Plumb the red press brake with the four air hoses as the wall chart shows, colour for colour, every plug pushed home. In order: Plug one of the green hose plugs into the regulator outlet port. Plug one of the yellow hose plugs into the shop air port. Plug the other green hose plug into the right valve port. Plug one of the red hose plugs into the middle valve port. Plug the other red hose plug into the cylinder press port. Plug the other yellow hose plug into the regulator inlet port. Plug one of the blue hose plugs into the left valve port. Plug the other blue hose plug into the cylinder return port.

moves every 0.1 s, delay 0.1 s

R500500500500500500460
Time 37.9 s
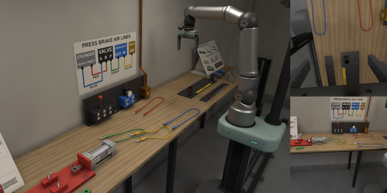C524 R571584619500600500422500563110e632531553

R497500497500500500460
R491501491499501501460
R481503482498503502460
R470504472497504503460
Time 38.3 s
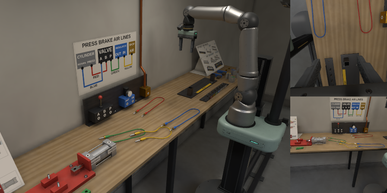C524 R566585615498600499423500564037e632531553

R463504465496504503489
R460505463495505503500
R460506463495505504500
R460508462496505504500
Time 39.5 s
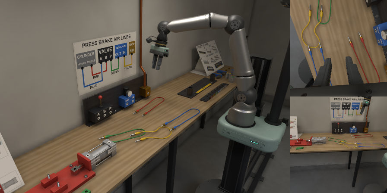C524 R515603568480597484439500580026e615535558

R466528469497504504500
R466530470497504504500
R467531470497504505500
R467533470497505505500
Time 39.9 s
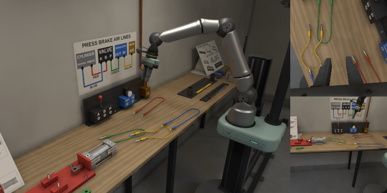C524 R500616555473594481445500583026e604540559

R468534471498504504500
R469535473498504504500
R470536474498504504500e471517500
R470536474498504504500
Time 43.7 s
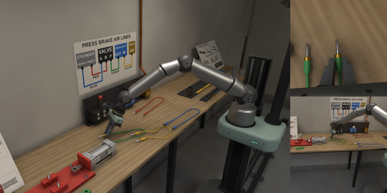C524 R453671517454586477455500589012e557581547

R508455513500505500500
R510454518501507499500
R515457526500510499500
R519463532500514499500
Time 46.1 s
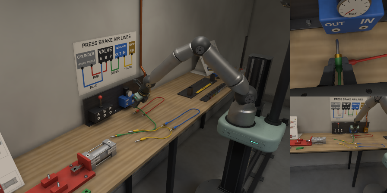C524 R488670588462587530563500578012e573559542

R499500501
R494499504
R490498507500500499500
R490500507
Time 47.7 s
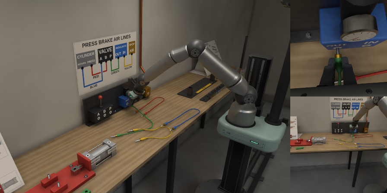C524 R480670594464589530562499578012e568565548

R485500511
R488500509
R490500507
hold
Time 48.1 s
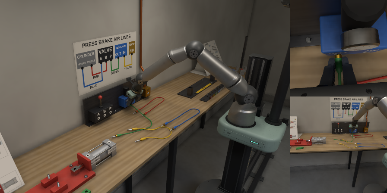C524 R478670596465589529562499578012e567566550

hold
R495500503
R500500499
R501500499
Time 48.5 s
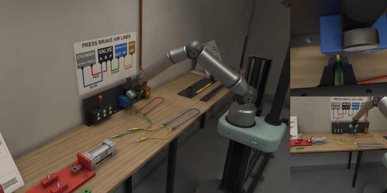C524 R478670596463588530562500578012e568566549

hold
hold
R500500499500500500513
hold
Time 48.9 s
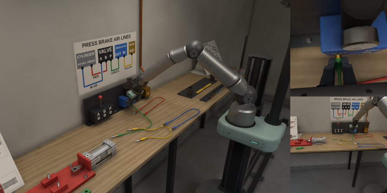C524 R478670595462587530562500578025e568565549

R500499500
hold
R502494499
R506488494
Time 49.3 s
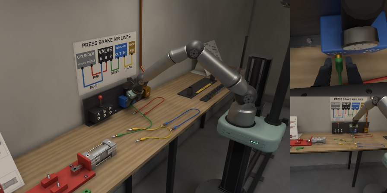C524 R478669595462587530562500578025e568565548

R511482483500495500500
R515479472500489500500
R517484461500483500500
R517492452500477500500
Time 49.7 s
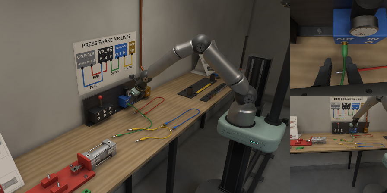C524 R484661583458587524549500587025e577555546

R516498448500475500500
R516501447500474501500
R516505446500473501500
R517508447500474500500
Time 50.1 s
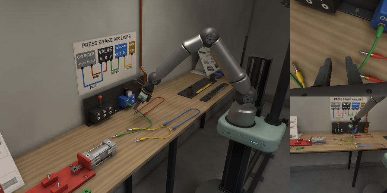C524 R491661560451587506512499599025e586548550

R516509450499476500500
R514509455499478500500
R510507468499484500500
R506505480499490500500
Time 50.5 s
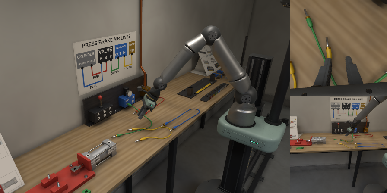C524 R497665540451587490478500598025e587548555

R503503491500495500500
hold
R500500499
hold
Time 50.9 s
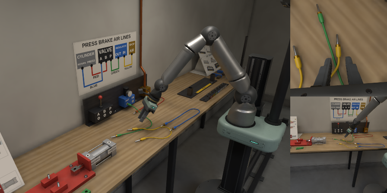C524 R498665539451587488476499597025e587548556

R499500500499500500487
R494502498
R486504497
R476507493
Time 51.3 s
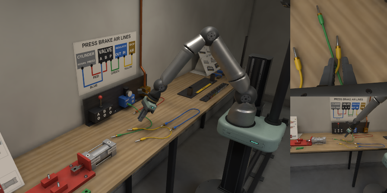C524 R495666538451587488476500597012e585550556

R468509491
R471512492500499500500
R479514494
R490515497
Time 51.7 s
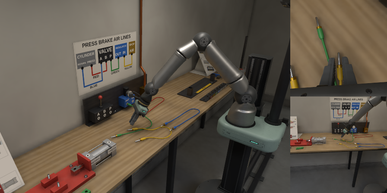C524 R482672534452587487475501597012e575558554

R497516499
R500515500
R500513500
R500510500
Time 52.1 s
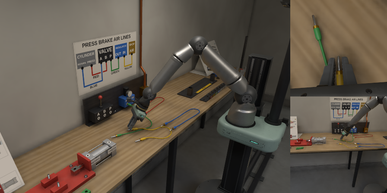C524 R482678534452587487475500597012e572562554

R500506501500500500526
R500503500
hold
hold
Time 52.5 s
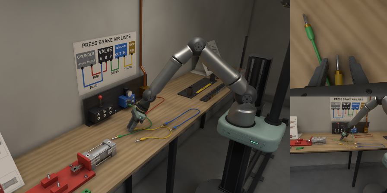C524 R482679534452586487475500597038e571562554

R501501500
R502501500
R503501501500500500485
R508501502
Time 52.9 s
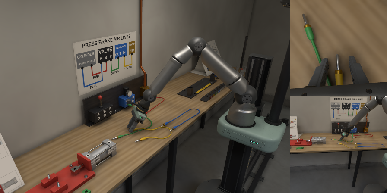C524 R483680535451586487475501597034e571562554

R513501504
R515500504
R514500504
R508500502
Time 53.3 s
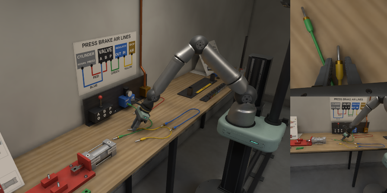C524 R489680536451586487475500597023e574560555

hold
R500501500
R500500500500500500477
hold
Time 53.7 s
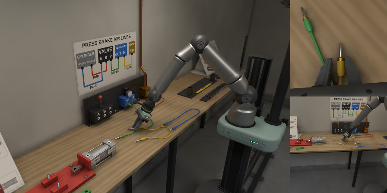C524 R489680536451586487475500597022e574559555

hold
hold
hold
hold
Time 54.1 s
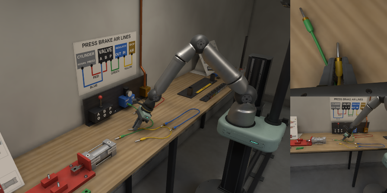C524 R489680536451586487475500597013e574559555

hold
hold
hold
R500494500
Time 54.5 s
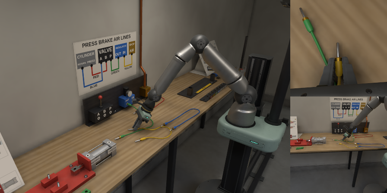C524 R489680536451586487475500597013e574559555

R500486500
R499473501500501500500
R498462501500502500500
R496454501500503500500
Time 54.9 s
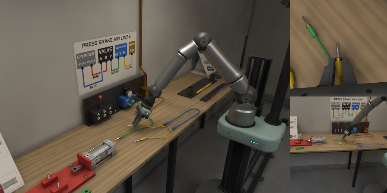C524 R489669537451586488476500597013e580554555

R495451502500504500500e523481498
R494449504500505500500
R495449507500506500500
R499451512500507500500
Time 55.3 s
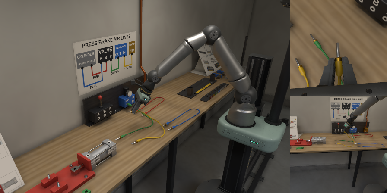C524 R487646538450586491484500599013e591545553

R504455522500509500500
R510466534500512500500
R514478543500514499500
R518489548500514499500
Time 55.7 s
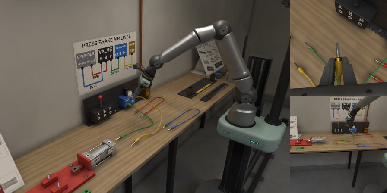C524 R491631552450586500501500600013e601539552

R521497549500513500500
R522502549500513500500
R523504549501513500500
R522506549501512500500
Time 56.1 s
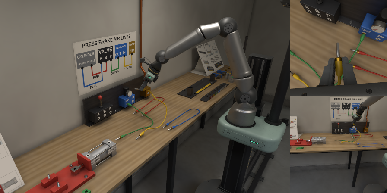C524 R501631574450586510521500598013e608537553

R523508549500512499500
R522510548500513499500
R522512547500513500500e503501511
R522515546500512500500
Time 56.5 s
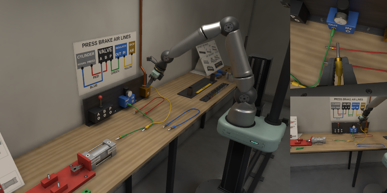C524 R511635595454586519539500592013e610537557

R522520546500511499500
R520525542500510499500
R519529540500509500500
R517534535500508500500
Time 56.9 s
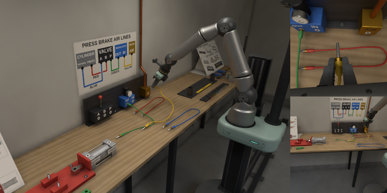C524 R520646613458587526553500585013e607539564

R515538532500507499500
R511538529500506499500
R507535528500505500500
R499529524500504500500
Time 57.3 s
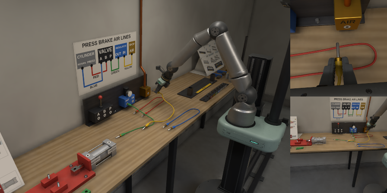C524 R525662627461587529560500580013e599546573

R492523520
R491514514
R493507508
R496502503
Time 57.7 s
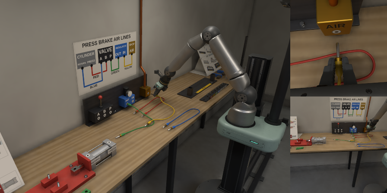C524 R522670633462587530562500578013e594552579

hold
hold
hold
R500500500500501500500
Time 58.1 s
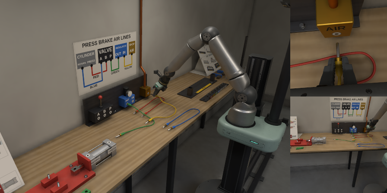C524 R522670634462587530562500578013e594552579

hold
R500500499500500500500
R499500500
R496499503
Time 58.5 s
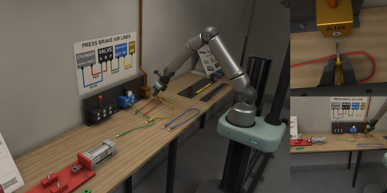C524 R521670634462587530562500578013e593552578

R493498506
R492500507
R493502506
R493502505
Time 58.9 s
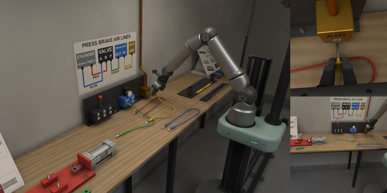C524 R519670636462587530562500578013e592554580

R494500504
hold
hold
hold
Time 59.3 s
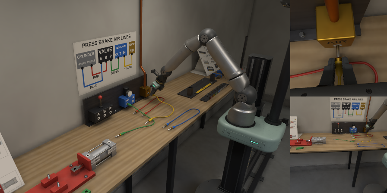C524 R517670637462587530562500578013e591555581

R496500503
R492500507
R490500508
R488500510
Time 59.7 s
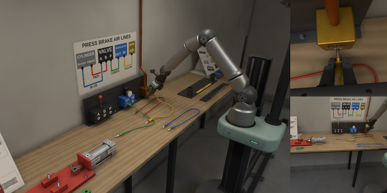C524 R515670639463588530562500578013e590557582

R488500509
R487500510
R488500509
R491500507
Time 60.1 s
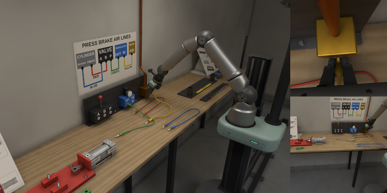C524 R513670641463588529562500578013e589559583

hold
hold
R496500503
R501500499
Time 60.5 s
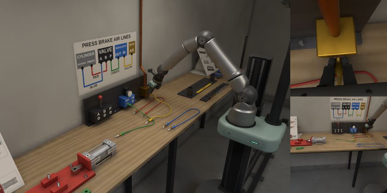C524 R513670641463588529562500578013e589558583

R502500499
hold
hold
hold
R501500499500500500512
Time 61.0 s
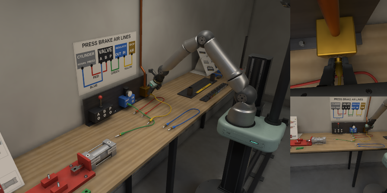C524 R513670641462587530562500578013e589558583

hold
R500499500
R500498500
R502494498
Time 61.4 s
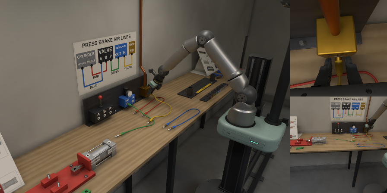C524 R513670641462587530562500578025e589558583

R504489494
R504483483500496500500
R501480470500491500500
R494484459500487500500
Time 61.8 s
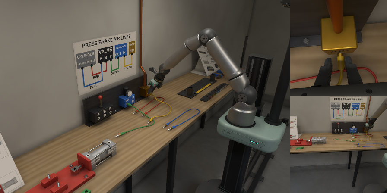C524 R514664635460587529559500581025e594552579

R487492453500484500500
R482497450500481500500
R482498448500481500500
R482499448500481500500
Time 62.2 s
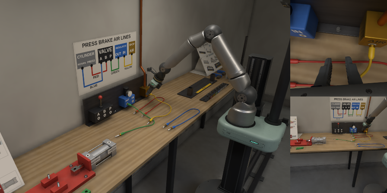C524 R507660612454587517533500594025e596549576

R482500448500481500500
R482501449500481500500
R482501448499481501500
R483502448499481501500
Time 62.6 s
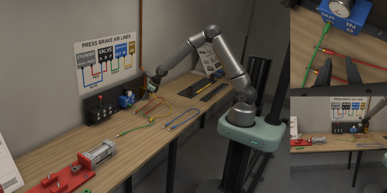C524 R499660592451587505508499600025e595550576

R484503449500481500500e491509506
R483503448500481500500e488511505
R483503449499481501500
R484504448499481501500
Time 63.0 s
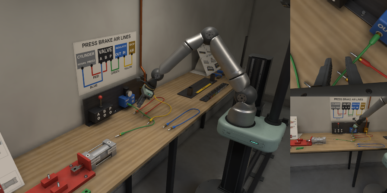C524 R492662569451587490479500598025e590554577

R484505449500481500500
R484505449500481500500
R484506449499482500500
R485505452499483500500
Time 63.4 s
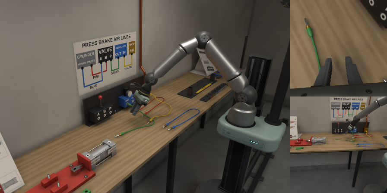C524 R483664544457586474449500586025e581562577

R487504457500484501500
R491503469500488501500
R494502481500493500500
R497501491
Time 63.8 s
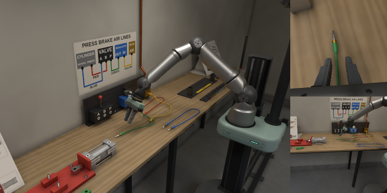C524 R479665530462586467435500576025e574568575

hold
hold
hold
R497505497
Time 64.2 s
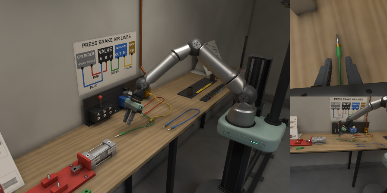C524 R478666529462586467434500575025e574568575

R493510493
R488518489500499500500
R486523488
R489525491
